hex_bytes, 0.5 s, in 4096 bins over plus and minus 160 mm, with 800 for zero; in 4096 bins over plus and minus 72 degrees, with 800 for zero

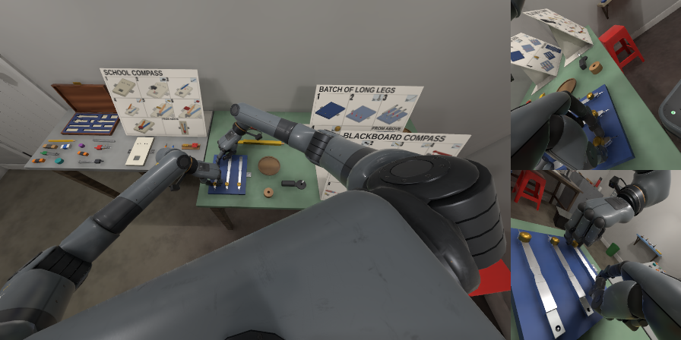R -127 676 442, -12 99 -8, -84 -15 -52, 0, tips 35 77 94, 30 111 121, 6 40 65, -13 38 59. L -174 665 297, -1 100 0, -99 -1 -15, 3, tips 17 -32 123, 25 -58 123, 6 -45 64, -14 -43 56. Base. Head -24 61. Camera 696, 0 88 48, 100 0 0

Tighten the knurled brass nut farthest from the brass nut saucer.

800800800800800800FFF8008008008037FE7F980080080080080080080180C7FD8008007CFE3080283381580A7AD817800812873802818872800800800800800
